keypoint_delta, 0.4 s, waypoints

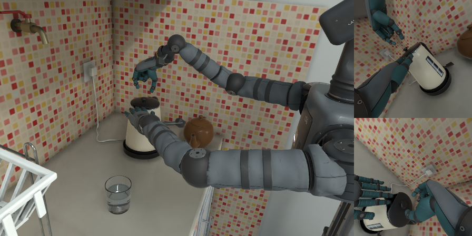R -97 348 954, -2 97 22, -96 -9 28, 26, tips 15 19 125, 15 75 125, 6 44 74, -10 40 66, -22 39 60. L -88 483 838, -13 90 41, 27 44 -86, 30, tips 56 -104 74, 26 -144 96, 5 -153 103, -18 -145 98, -40 -122 87. Camera 635, 4 44 90, 100 -8 0

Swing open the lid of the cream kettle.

R498536505494500503506501500t500504499i500497500m500500501r500500500l501500501 L498510501500497502507513477i505511511m493509509r500500500l500498497
